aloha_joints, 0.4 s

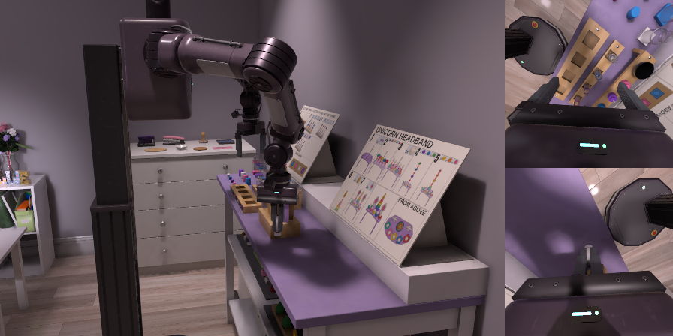R joints 84 51 -124 113 -55 -17 83, 353 -220 73, 0 0 -100, -90 43 1, 5. L joints 106 68 -125 118 -69 -5 78, 383 305 183, 0 0 -100, 87 50 0, 110. Torso joints 847. Base. Camera 57 -1337 514, 19 95 -23, 98 -20 -1
[1.844, 1.193, -2.185, 2.068, -1.200, -0.081, 1.354, 1.00, 1.465, 0.890, -2.158, 1.971, -0.961, -0.304, 1.447, 0.05, 0.847, 0.000, 0.000, 0.000]

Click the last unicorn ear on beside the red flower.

[1.843, 1.193, -2.186, 2.068, -1.200, -0.081, 1.354, 1.00, 1.579, 0.910, -2.179, 2.053, -1.023, -0.261, 1.031, 0.00, 0.848, 0.000, 0.000, 0.000]
